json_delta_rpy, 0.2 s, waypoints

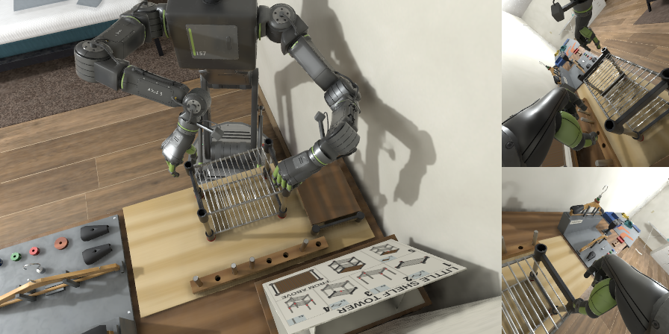R 517 -58 296, 5 4 -100, 72 -69 1, 31, tips 15 15 124, 15 78 125, 6 43 74, -10 41 63, -22 40 58. L 566 251 318, 13 -6 -99, -23 97 -9, 31, tips 15 -15 125, 15 -79 126, 6 -43 74, -10 -40 65, -21 -38 58. Base. Camera 997 171 1208, -47 -3 -88, -4 100 -1

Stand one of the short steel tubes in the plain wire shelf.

{"right": {"position": {"x": 0.3, "y": 0.2, "z": -0.2}, "rotation": {"roll": 0.2, "pitch": -0.2, "yaw": -0.1}, "grip": 0.33, "thumb": {"thumb_x": 0.1, "thumb_y": -0.8, "thumb_z": -0.1}, "index": {"index_x": 0.0, "index_y": 0.6, "index_z": 0.5}, "middle": {"middle_x": 0.0, "middle_y": -0.1, "middle_z": 0.1}, "ring": {"ring_x": 0.0, "ring_y": 0.0, "ring_z": 1.6}, "little": {"little_x": 0.5, "little_y": -1.0, "little_z": 1.6}}, "left": {"position": {"x": 20.2, "y": -0.1, "z": 17.9}, "rotation": {"roll": -3.6, "pitch": 3.5, "yaw": 16.4}, "grip": 0.33, "thumb": {"thumb_x": 0.8, "thumb_y": 0.2, "thumb_z": -0.2}, "ring": {"ring_x": 0.0, "ring_y": 0.0, "ring_z": 1.3}, "little": {"little_x": 0.0, "little_y": 0.0, "little_z": 1.0}}, "base": {"forward": 0.4, "left": -0.2, "turn_left": 0.0}}
